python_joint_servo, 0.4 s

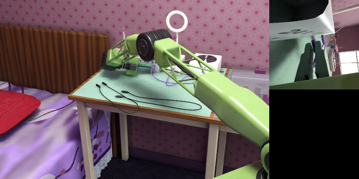R joints -8 72 49 -63 108 41, 1049 -62 41, -37 -91 -21, -11 -18 98, 7. Torso joints 547. Camera -455 729 737, 82 -37 -44, -42 -90 -3
arm.servo_j([-0.144, 1.265, 0.852, -1.095, 1.891, 0.716])
arm.gripper.move(0.007)
torso.move(0.547)

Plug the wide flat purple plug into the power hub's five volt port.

arm.servo_j([-0.142, 1.270, 0.838, -1.100, 1.892, 0.706])
arm.gripper.move(0.000)
